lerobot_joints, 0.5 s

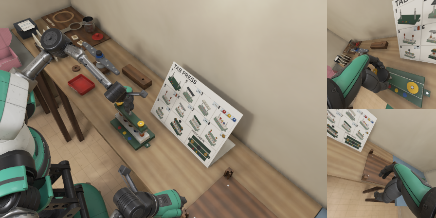R joints 119 94 -85 115 86 -80 22, 440 -410 258, 0 -1 -100, 100 -1 0, 50, tips 15 14 124, 24 79 126, 7 79 126, -10 40 66, -21 39 59. L joints 128 21 -111 99 90 -103 133, 493 91 188, 1 -1 -100, -46 -89 0, 40, tips 15 -18 125, 24 -72 126, 7 -73 126, -10 -40 66, -22 -39 60. Torso joints 246. Base. Camera 313 -658 1064, 27 58 -77, 91 -42 0
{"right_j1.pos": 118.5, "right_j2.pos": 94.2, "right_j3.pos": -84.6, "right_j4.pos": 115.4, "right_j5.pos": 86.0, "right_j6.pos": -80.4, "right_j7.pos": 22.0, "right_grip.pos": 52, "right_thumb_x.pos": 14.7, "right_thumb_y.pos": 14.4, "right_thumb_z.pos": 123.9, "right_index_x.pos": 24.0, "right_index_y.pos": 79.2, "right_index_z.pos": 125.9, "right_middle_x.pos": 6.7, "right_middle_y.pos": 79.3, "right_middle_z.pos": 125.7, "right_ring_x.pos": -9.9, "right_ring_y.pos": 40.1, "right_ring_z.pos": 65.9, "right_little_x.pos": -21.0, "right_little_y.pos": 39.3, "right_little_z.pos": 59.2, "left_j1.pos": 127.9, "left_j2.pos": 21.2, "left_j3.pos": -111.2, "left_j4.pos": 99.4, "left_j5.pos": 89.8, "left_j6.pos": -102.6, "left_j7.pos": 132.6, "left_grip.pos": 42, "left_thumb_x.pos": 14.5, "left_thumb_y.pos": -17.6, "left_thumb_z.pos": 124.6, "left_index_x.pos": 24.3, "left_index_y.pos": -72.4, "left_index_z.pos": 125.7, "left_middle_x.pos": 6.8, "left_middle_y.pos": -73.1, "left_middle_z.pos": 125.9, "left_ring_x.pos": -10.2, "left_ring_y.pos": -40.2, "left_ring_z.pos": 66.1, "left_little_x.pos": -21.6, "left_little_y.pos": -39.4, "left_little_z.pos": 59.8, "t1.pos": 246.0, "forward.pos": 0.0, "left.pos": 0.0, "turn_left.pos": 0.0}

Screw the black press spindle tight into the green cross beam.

{"right_j1.pos": 118.7, "right_j2.pos": 94.3, "right_j3.pos": -84.5, "right_j4.pos": 115.4, "right_j5.pos": 86.2, "right_j6.pos": -80.6, "right_j7.pos": 21.8, "right_grip.pos": 52, "right_thumb_x.pos": 14.5, "right_thumb_y.pos": 14.5, "right_thumb_z.pos": 123.9, "right_index_x.pos": 24.0, "right_index_y.pos": 79.3, "right_index_z.pos": 125.9, "right_middle_x.pos": 6.7, "right_middle_y.pos": 79.3, "right_middle_z.pos": 125.7, "right_ring_x.pos": -10.0, "right_ring_y.pos": 40.1, "right_ring_z.pos": 65.9, "right_little_x.pos": -21.1, "right_little_y.pos": 39.3, "right_little_z.pos": 59.0, "left_j1.pos": 131.5, "left_j2.pos": 14.2, "left_j3.pos": -117.4, "left_j4.pos": 91.5, "left_j5.pos": 101.4, "left_j6.pos": -104.3, "left_j7.pos": 143.3, "left_grip.pos": 24, "left_thumb_x.pos": 16.7, "left_thumb_y.pos": -36.5, "left_thumb_z.pos": 120.8, "left_index_x.pos": 22.8, "left_index_y.pos": -63.2, "left_index_z.pos": 123.6, "left_middle_x.pos": 5.5, "left_middle_y.pos": -64.5, "left_middle_z.pos": 122.6, "left_ring_x.pos": -10.1, "left_ring_y.pos": -40.2, "left_ring_z.pos": 61.3, "left_little_x.pos": -20.1, "left_little_y.pos": -39.5, "left_little_z.pos": 55.5, "t1.pos": 245.4, "forward.pos": 0.0, "left.pos": 0.0, "turn_left.pos": 0.0}
